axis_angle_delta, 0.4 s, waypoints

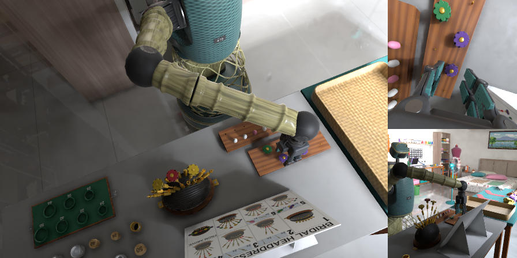R 822 0 79, 1 -1 -100, 100 0 1, 48. Base. Camera 1040 -317 1001, -44 4 -90, 35 93 -13

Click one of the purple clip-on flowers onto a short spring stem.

position: -0.1 0.0 -3.7; rotation: 0.64 -0.04 0.77 1.3
base: 0.0 0.0 0.0
